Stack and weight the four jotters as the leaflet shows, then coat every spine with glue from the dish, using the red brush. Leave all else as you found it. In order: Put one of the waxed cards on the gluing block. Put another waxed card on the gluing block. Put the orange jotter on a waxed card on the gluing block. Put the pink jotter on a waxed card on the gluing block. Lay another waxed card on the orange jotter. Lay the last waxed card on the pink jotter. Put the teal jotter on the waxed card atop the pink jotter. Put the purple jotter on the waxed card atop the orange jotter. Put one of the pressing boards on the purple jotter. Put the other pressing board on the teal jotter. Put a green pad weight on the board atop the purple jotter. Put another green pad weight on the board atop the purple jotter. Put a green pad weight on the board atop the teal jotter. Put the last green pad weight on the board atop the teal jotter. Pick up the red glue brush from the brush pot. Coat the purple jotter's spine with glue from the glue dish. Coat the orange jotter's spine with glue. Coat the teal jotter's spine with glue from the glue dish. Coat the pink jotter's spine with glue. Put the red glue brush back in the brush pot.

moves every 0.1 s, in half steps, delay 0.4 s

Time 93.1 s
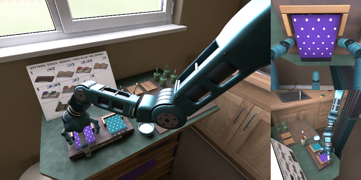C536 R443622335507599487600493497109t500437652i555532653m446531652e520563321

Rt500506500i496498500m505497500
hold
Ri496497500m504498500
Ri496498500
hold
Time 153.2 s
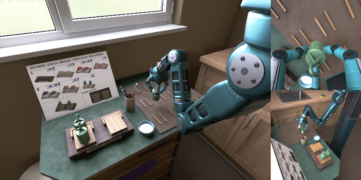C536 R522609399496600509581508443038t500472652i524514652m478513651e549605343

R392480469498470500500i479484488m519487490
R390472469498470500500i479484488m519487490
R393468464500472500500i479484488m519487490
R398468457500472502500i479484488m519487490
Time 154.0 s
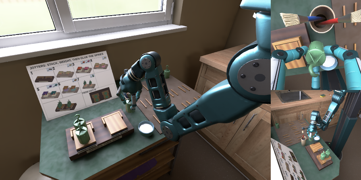C536 R487605375494600506597507478038t500472652i524514652m478513651e532603339

R486508491i479484488m519487490
Ri479484488m519487490
Ri479484488m519487490
Ri479483488m519487490
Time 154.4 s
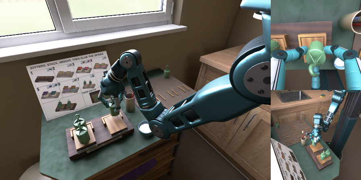C536 R470602366493600504600507494038t500472652i524514652m478513651e522599338

Ri479483488m518487490
Ri479483488m518487490
R502498500i479483488m518487490
R504498499i479483488m518487490
Ri479483488m518487490
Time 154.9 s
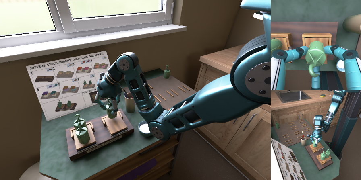C536 R468603365493600505600508497038t500472652i524514652m478513651e522599337

Ri479483488m518487490
Ri479483488m518487490
Ri479483488m518487490
R500504500i480483488m518487490
R500518498503500504500i480483488m518487490
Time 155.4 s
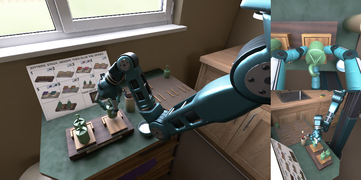C536 R468603365493600505600508497038t500472652i524514652m478513651e522599337

R502526498505500503500i480483488m518487490
R502526498i480483488m518487490
R500520498t500511496i488490494m510492495
Rt500501500i499499500m501499500
Rt500499500i501500500m499500500
Rt500499500i501501500m499501500
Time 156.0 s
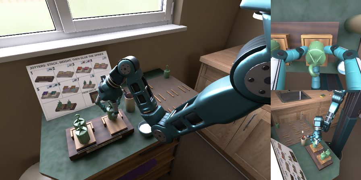C536 R468607365491599506600509497038t500472652i524514652m478513651e524601335

Rt500499500i501501500m498501500
Rt500498500i502501500m498501500
R502502500t500491500i507504500m492505501
Rt500490500i509505500m490505501
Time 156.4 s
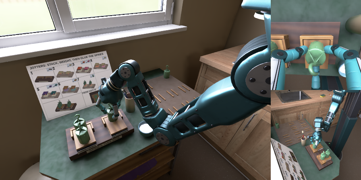C536 R468609365491599507600509498042t500470652i526515652m477514652e526602333

Rt500493500i506504500
hold
hold
Rm499501500
hold
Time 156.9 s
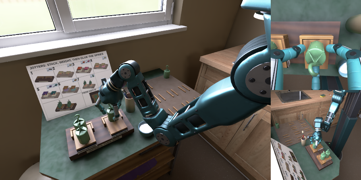C536 R468610365491599507600509498056t500462652i532518652m470517652e526603333

hold
R500482500
R500462500
R498440500
R496430501
R482434502500504502500
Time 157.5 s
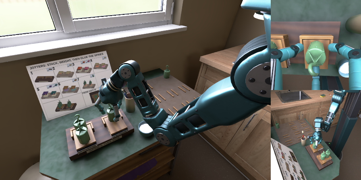C536 R468610365491599507600509498063t500460652i535520652m466520652e526603333

R462452504502510502500
R433466513502516500500
R411476526504520501500
R415484542504524501500
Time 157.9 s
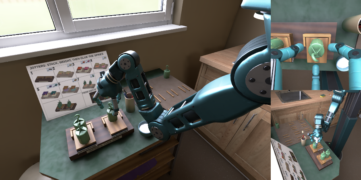C536 R468599365491599507600509498064t500460652i535520652m465520652e520598338

R436492556505524503500
R470494573505522503500
R501498586505520503500
R531500594505518503500
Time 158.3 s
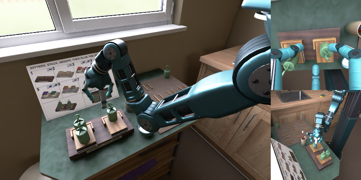C536 R456591367491599509599510488064t500460652i535520652m465520652e509590340

R553502593503516504500
R568500593503514504500
R573502589502512502500
R576502585502510500500
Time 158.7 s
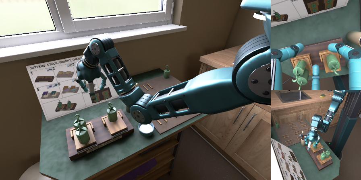C536 R448589381492599513595511472064t500460652i535520652m465520652e505584345

R580502582502508500500
R581500580502508502500
R583500577502510502500
R585500577502510500500
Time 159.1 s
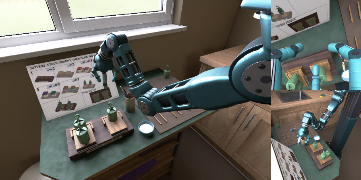C536 R460590401492598515592513463064t500460652i535520652m465520652e512584354

R585502577502508500500
R585502577502508500500
R584502575502508500500
R586502574502508502500
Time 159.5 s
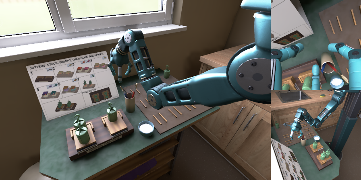C536 R477590417492598517589514457064t500460652i535520652m465520652e522584362

R586502573502510502500
R588502572502510500500
R586500573502510500500
R588502572502510502500
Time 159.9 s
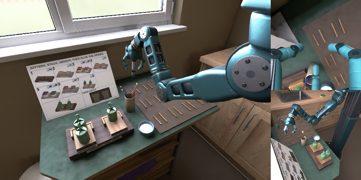C536 R494590433493598518587515452064t500460652i535520652m465520652e532581370

R588502572504510501500
R588504572504512501500
R588504572502512502500
R588502570502516502500
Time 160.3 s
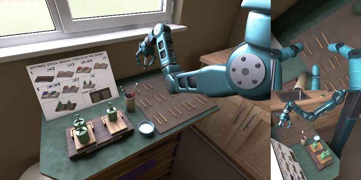C536 R512591449494598519583515446064t500460652i535520652m465520652e542577377

R588502570504518501500
R585506569506522501500
R580506564506524501500
R560504547504522501500
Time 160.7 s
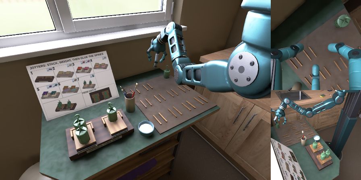C536 R530592464495598521578517440064t500460652i535520652m465520652e552569383

R539502531504518499500
R517502515504510499500
hold
hold
